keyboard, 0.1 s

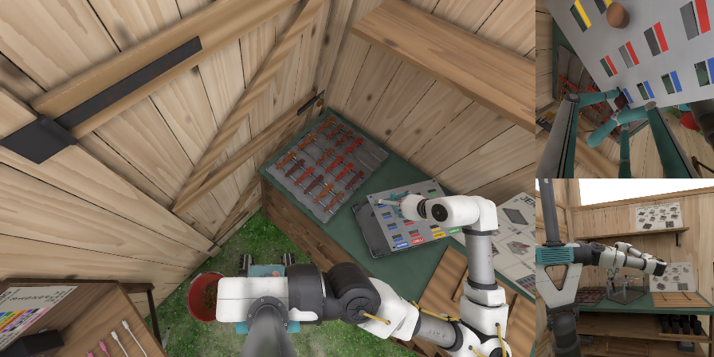R 446 847 275, -10 93 36, -70 19 -69, 46, tips 0 -19 199, -38 -22 122, -21 13 200. Base. Camera 1033, -1 91 42, 100 1 0

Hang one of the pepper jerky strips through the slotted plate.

> z2 thumb 0 -2 1
